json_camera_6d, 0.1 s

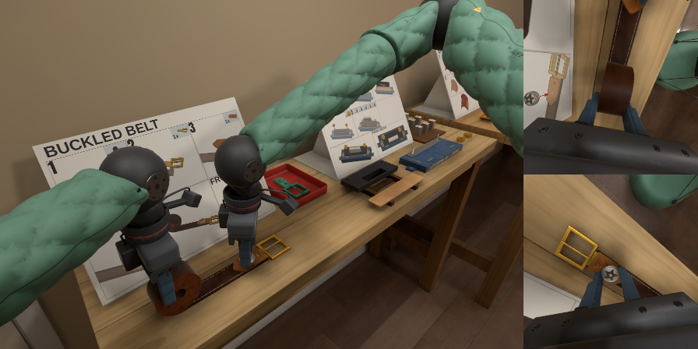R -31 159 615, 2 87 49, -3 49 -87, 30. L -165 187 509, 2 87 49, 62 38 -69, 38. Camera 470, -2 -87 -50
{"right": {"position": [-0.031, 0.159, 0.615], "rotation": [0.999, -0.001, -0.041, -0.035, 0.493, -0.869], "gripper": 0.030}, "left": {"position": [-0.165, 0.187, 0.509], "rotation": [0.787, -0.317, 0.529, 0.616, 0.377, -0.691], "gripper": 0.038}}

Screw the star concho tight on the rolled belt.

{"right": {"position": [-0.030, 0.160, 0.615], "rotation": [0.903, 0.195, -0.382, -0.428, 0.452, -0.782], "gripper": 0.000}, "left": {"position": [-0.164, 0.188, 0.509], "rotation": [0.786, -0.320, 0.529, 0.618, 0.376, -0.691], "gripper": 0.000}}
